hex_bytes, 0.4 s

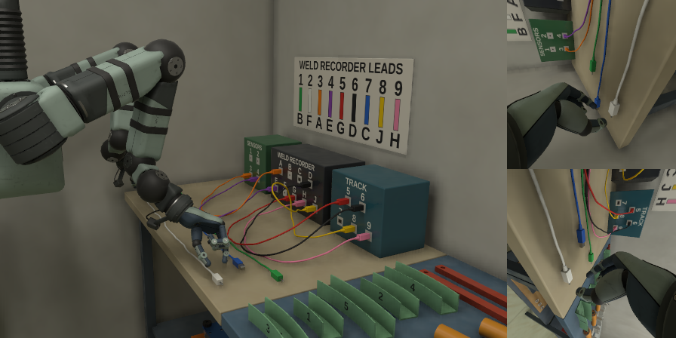R -79 415 901, 28 77 -58, 90 0 44, 13, tips 13 21 105, 13 58 106, 5 37 62, -8 34 55. L -367 418 1483, -28 77 58, -90 0 -44, 13, tips 13 -21 104, 13 -58 106, 6 -36 63, -8 -34 55. Base. Camera 466, 0 24 97, 100 0 0

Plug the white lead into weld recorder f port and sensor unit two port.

83481083A7FB7F9804D6880080080080080080080080080080080080082C7F083E800800800D72800800800800800800800800800800800800800800800
